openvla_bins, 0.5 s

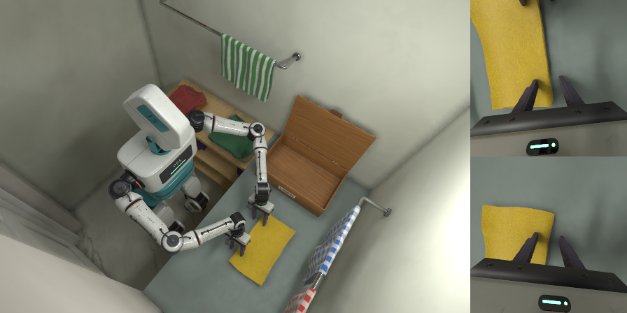R 9 482 1439, 0 74 67, -79 -41 45, 56. L 132 348 1525, 0 74 67, -79 -41 45, 56. Base. Camera 2303, 5 -51 -86

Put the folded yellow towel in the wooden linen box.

131 130 127 128 129 128 82 132 130 127 128 129 128 83 128 128 128
